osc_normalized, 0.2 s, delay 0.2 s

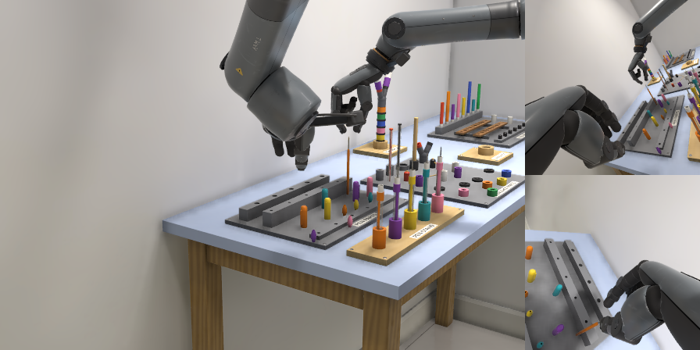R 591 -349 157, 0 1 -100, 91 41 1, 4, tips 17 32 124, 25 61 125, 6 44 75, -13 40 66. L 487 87 207, 17 -48 -86, -50 71 -50, 14, tips 17 -32 124, 25 -62 124, 6 -62 125, -14 -63 121. Camera -12 1062 491, 48 -83 -28, -87 -50 -1

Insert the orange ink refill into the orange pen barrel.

[0.000, 0.000, 0.000, 0.000, 0.000, 0.000, 0.91, 0.000, 0.000, 0.000, 0.000, 0.000, 0.000, 0.000, 0.000, 0.000, 0.000, 0.000, 0.000, 0.000, 0.000, 0.000, 0.000, 0.000, 0.000, 0.71, 0.000, 0.000, 0.000, 0.000, 0.000, 0.000, 0.000, 0.000, 0.000, 0.000, 0.000, 0.000]
